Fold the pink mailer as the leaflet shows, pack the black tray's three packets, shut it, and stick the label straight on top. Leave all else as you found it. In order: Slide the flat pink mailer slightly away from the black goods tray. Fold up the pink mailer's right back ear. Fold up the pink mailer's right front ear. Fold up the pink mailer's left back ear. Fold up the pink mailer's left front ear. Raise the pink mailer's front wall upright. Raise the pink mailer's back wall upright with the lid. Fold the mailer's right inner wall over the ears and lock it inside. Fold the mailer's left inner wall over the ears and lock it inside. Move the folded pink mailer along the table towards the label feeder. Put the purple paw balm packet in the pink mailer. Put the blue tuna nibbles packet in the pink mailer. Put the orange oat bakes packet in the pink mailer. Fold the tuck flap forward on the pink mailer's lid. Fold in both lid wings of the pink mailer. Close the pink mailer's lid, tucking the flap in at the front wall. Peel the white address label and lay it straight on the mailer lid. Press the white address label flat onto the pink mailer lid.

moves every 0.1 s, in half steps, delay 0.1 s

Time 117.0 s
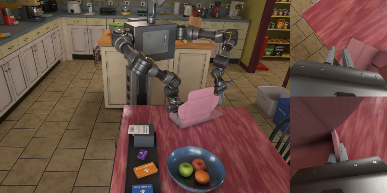C529 R558704533525584452411500455009e496610539 L641694586524594475425502434024e654593643

L498548497
L495586496501498502500
L492588498501498502500
L493550495
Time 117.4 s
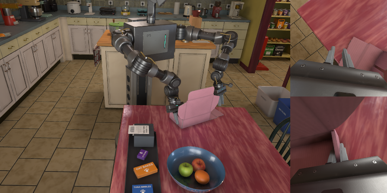C529 R558704533525584452411500455009e496610540 L640701586524594476425502434024e653598642

L490520494
L489506493
L486506492
L488506491
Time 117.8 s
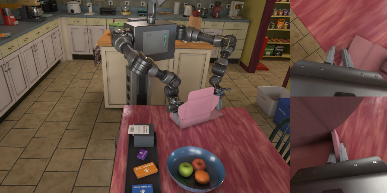C529 R558704533525584452411500455009e496610540 L639707585524594476426502433023e652603640

L490502494499500503500
L492498493497500506500
L492490493493500508500
L492482493491502512500e520486530
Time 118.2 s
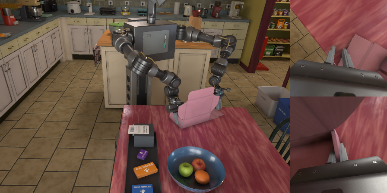C529 R558704533525584452411500455009e496610539 L638707585524594475426501433023e652603640

L486476492483502519500e524486546
L482474489478502526500e534492566
L474476487474500531500
L469478483473502532500
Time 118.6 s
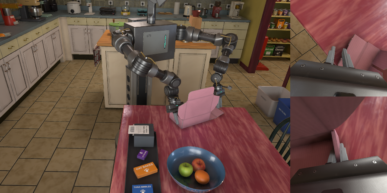C529 R558704533524584452411500455009e496610539 L637703585515593467427488433023e656601648

L463484480471502533500
L459488478472502535500
L454484476475504533500
L457476474477506527500
